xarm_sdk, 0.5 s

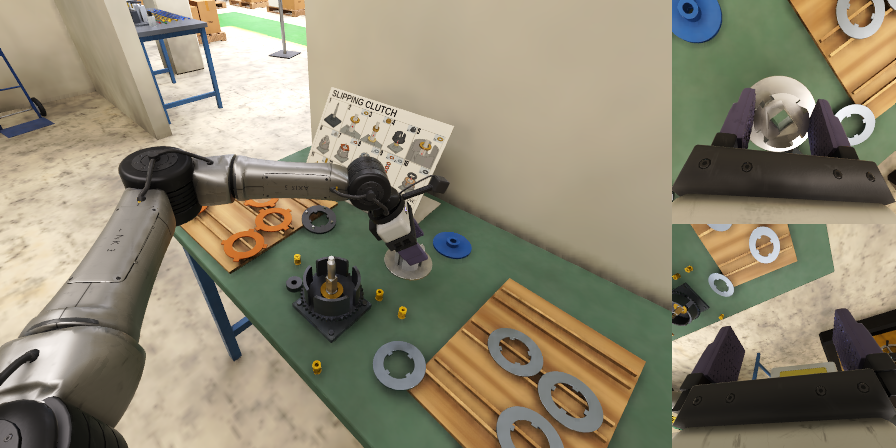R 533 1 436, 0 0 -100, 0 -100 0, 94. L 575 391 156, 47 -34 -81, -58 -81 0, 56. Base. Camera 203 72 613, 39 65 -65, 86 -52 0
right.set_servo_cartesian([533.2, 0.6, 436.3, -180.0, 0.0, 0.0])
right.set_gripper_position(850)
left.set_servo_cartesian([574.9, 390.6, 156.2, 179.9, -35.8, -35.5])
left.set_gripper_position(505)
base.move(0.0, 0.0, 0.0)

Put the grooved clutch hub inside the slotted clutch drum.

right.set_servo_cartesian([533.8, 1.0, 436.5, -180.0, 0.0, 0.0])
left.set_servo_cartesian([480.1, 422.9, 215.7, 180.0, -36.0, -33.7])
left.set_gripper_position(396)
